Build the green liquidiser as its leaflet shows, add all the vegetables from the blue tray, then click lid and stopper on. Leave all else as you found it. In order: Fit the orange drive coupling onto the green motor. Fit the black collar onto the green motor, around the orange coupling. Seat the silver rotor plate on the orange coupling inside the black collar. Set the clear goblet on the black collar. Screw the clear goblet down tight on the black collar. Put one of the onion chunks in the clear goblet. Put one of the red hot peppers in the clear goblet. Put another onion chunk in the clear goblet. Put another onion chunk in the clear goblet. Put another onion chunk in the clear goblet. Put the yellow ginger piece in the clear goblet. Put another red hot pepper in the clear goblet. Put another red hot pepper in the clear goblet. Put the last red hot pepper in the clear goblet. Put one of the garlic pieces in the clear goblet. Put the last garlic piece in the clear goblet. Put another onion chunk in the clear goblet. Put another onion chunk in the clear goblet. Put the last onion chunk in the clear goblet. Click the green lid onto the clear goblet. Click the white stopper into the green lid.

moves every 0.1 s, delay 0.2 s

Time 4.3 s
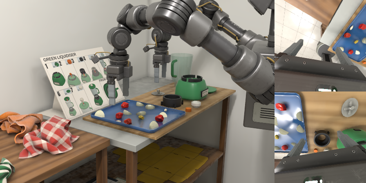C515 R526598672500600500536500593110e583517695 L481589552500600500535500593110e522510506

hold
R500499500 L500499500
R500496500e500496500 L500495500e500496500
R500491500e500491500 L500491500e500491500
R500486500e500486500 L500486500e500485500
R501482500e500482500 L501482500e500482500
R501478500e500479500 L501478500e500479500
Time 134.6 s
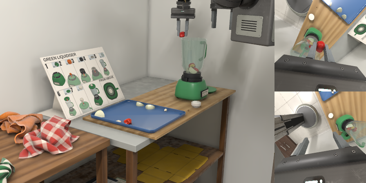C515 R589533639500600500436500577082e632437677 L554545684500600500403500526025e527457632

L526537525
L513551513
L503553505
L498546500
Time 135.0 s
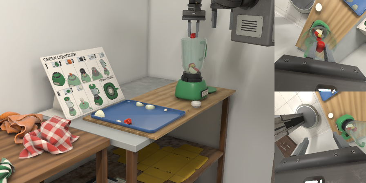C515 R590533639500600500436500577082e632437677 L569551698500600499403500526025e545464643

L499533499501500500516
L500517499
L501506499
hold
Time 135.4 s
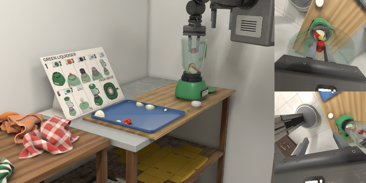C515 R589533639500600500436500577082e632437677 L569569699500600500403500526025e546476647

hold
hold
hold
hold
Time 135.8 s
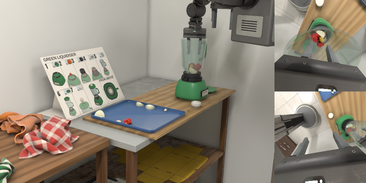C515 R590533639500600500436500577082e632437677 L570571699500600500403500526041e545477647

hold
L500487500
L500473500500501500500
L500456500500502500500
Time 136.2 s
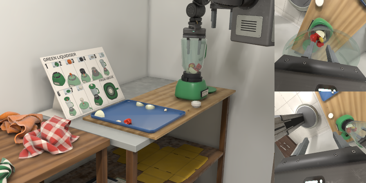C515 R589533639500600500436500577082e632437677 L570571699500600500403500526041e545477647

L498450497
L491450488500502500500
L482460476500502500500
L473478464499502500500
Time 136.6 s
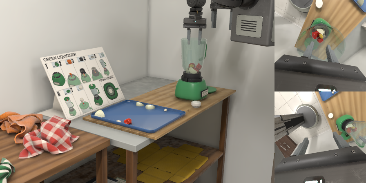C515 R589533639500600500436500577082e632437677 L569556699500600500404500528041e545467644

L466494456499502500503
L464506453499502499500
L465511454500502499500
L467518455500502500500
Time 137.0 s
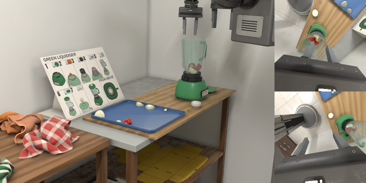C515 R590533639500600500436500577082e632437677 L560545686499600500405499531041e530458635

L469524457499502500500
L471529459499502500500
L471532461499502500500
L470534461499502500500
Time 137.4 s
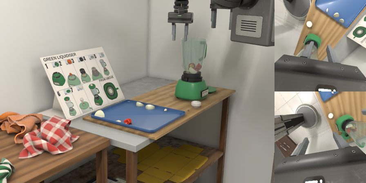C515 R589533639500600500436500577082e632437677 L546552668500600501406500533044e511461622

L471533461500502500500
L471533460500502500500
L472533461500502500500
L471533461500502500500e477521467
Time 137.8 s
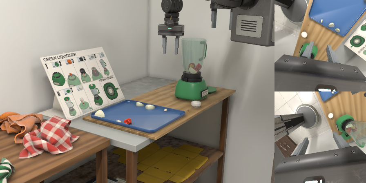C515 R589533639500600500436500577082e632437677 L534565652500600500407500536044e498469611

L471533461
L471532462500502500500
L472533461e481530459
L471533461500502500500e482531454
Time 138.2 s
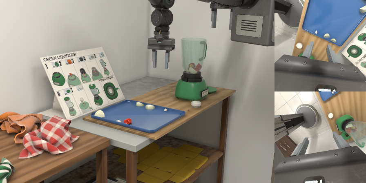C515 R589533639500600500436500577082e632437677 L522578637500600500408500539044e488478597

L471532461500502500500e486528455
L471532462500502501500e489524455
L471533461500502501500e492528451
L471533461
